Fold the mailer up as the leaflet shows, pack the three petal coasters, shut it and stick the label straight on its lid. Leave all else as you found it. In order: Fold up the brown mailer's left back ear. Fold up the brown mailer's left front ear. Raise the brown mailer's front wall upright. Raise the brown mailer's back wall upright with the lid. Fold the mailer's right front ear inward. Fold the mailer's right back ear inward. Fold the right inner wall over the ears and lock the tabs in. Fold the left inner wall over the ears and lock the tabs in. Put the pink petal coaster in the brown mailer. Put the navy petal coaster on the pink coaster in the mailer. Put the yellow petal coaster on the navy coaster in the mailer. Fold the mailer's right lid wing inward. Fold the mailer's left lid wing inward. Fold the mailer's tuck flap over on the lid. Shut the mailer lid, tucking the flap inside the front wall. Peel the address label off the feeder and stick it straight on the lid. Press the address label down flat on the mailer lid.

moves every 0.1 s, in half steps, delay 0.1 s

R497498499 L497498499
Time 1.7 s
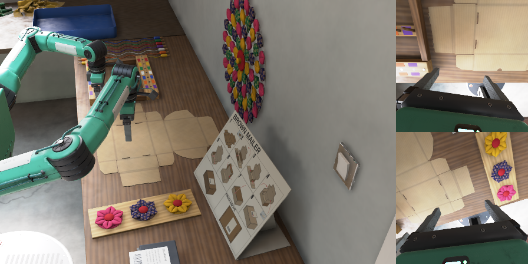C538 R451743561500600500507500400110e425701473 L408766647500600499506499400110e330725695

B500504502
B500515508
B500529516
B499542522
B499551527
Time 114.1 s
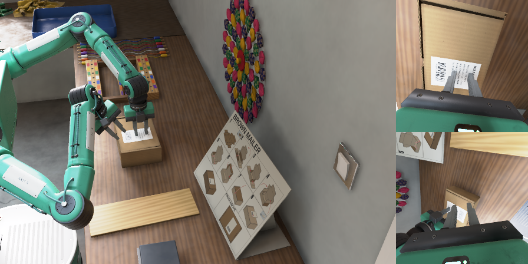C538 R444748558538589524434544440024e418745465 L455777601502600501597497525029e394696667

R513478451501496523500e476482462
R501492485e492490488
Re500498500
R499500503
hold
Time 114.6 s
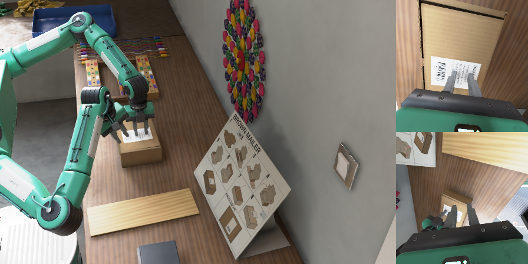C538 R446745551528593525431538439024e414741460 L455777601502600501597497525029e394696667

L496500501
L494488500
L489478498
L477480493
L465490489500498500500
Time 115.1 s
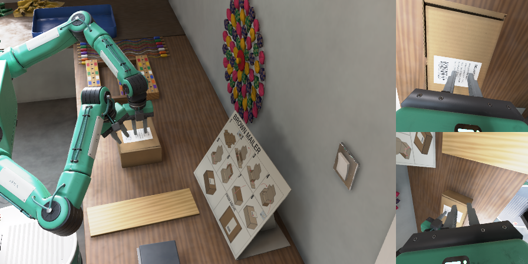C538 R446745551528593525430538439024e414741460 L452774600502600501597498525029e393694668

L458498487
L460502488
L475514494
L491526499
L498520501
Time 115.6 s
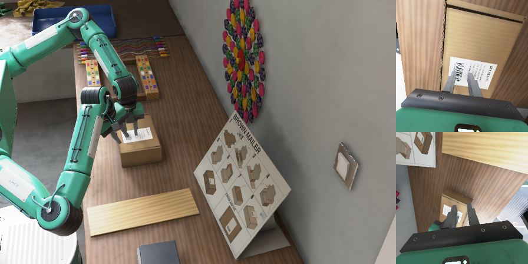C538 R446745551528593525431538439024e414741460 L445777597502600501596498526029e392693669

hold
hold
R498498501500500500536 L498478505498500501531e492488503
L494448515496500499500
L486430539490500497500
L476428565484500497500
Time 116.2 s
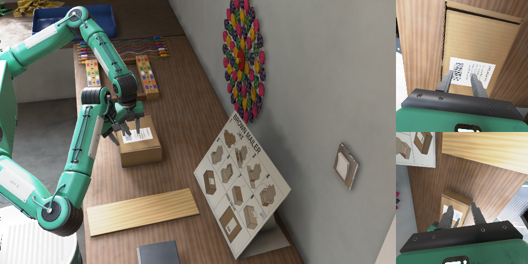C538 R446746551528593526430538439060e414742460 L444770599503600499596498526060e388689674

L471430582478500497500
L470432584478500497500e434498609
L470430584478500497500e429502600
L471436577478500499500e433510588
L481460549487500500500e461512552
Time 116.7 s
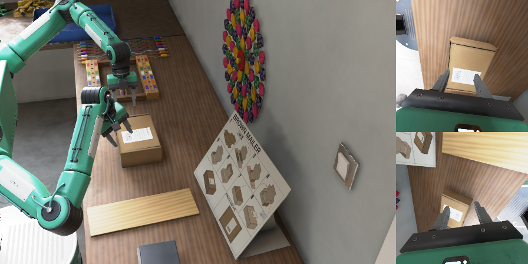C538 R446745552528593525431538439060e414742460 L436751621507597479596499526060e369688703

hold
L499500498
L499500498
hold
hold
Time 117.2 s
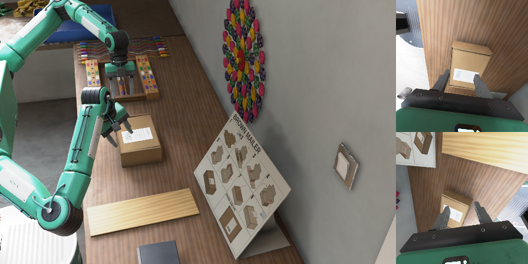C538 R446745551528593525430538439060e414742460 L435748625506597475596501526060e367688705

hold
hold
hold
hold
hold
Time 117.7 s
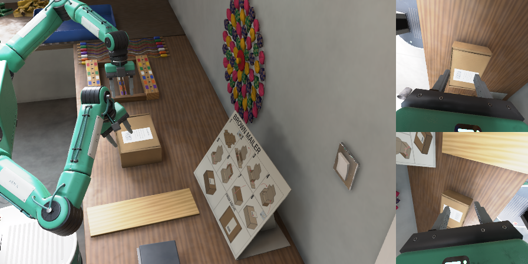C538 R446745552528593525431538439060e414742460 L435748625506597475596501526060e367688705

hold
hold
hold
hold
hold
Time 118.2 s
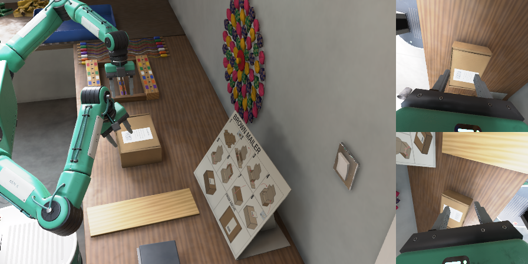C538 R446745552528593525431538439060e414742460 L435748625506597475596501526060e367688705

done
